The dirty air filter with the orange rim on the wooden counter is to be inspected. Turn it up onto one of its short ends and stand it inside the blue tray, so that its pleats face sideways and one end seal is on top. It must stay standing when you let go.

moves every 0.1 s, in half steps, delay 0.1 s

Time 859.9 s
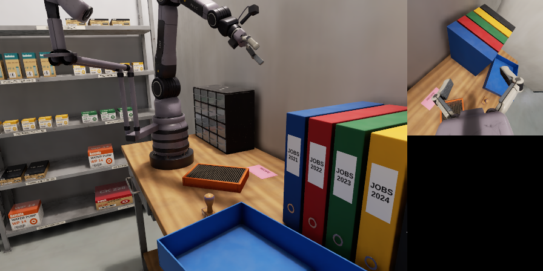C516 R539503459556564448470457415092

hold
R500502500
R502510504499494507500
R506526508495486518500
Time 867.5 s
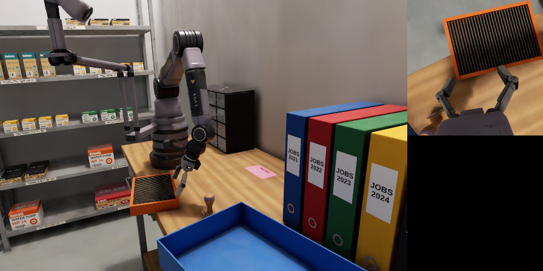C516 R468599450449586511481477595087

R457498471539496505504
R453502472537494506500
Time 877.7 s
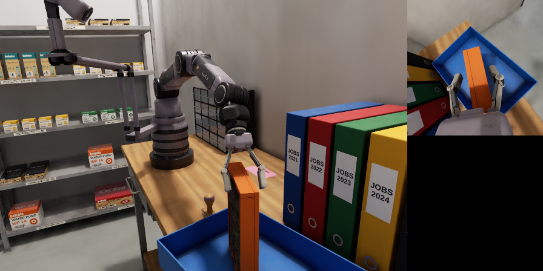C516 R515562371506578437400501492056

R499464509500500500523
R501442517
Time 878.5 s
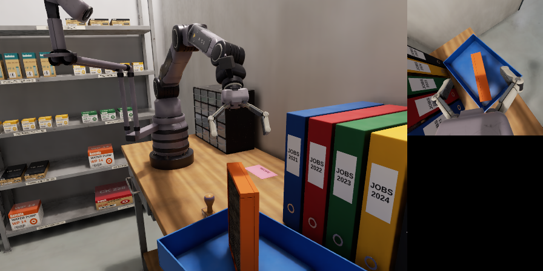C516 R514538379506577437400501492092

hold
hold
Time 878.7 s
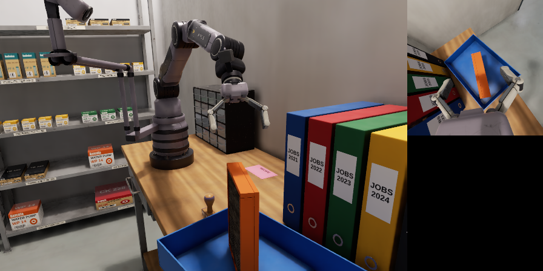C516 R514537380506577437400501492092

hold
hold
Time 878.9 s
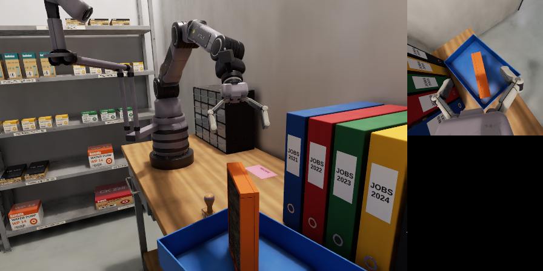C516 R514537380506577437400501492092

hold
hold
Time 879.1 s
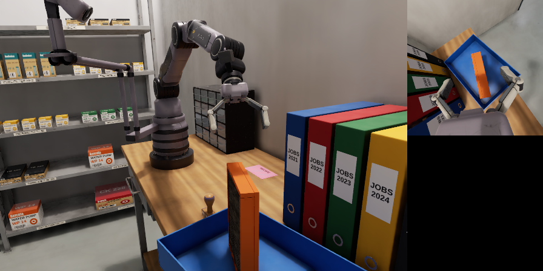C516 R514537380506577437400501492092

hold
hold
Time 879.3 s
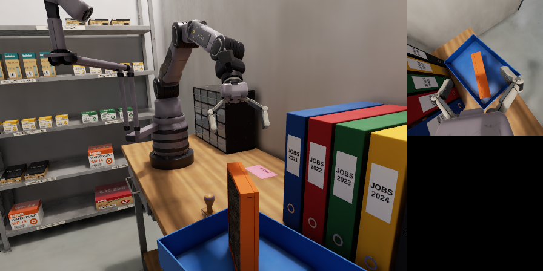C516 R514537380506577437400501492092

hold
hold
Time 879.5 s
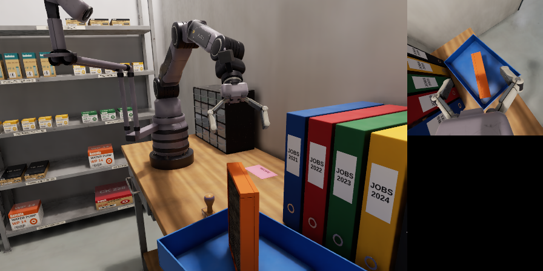C516 R514538380506577437400501492092

done
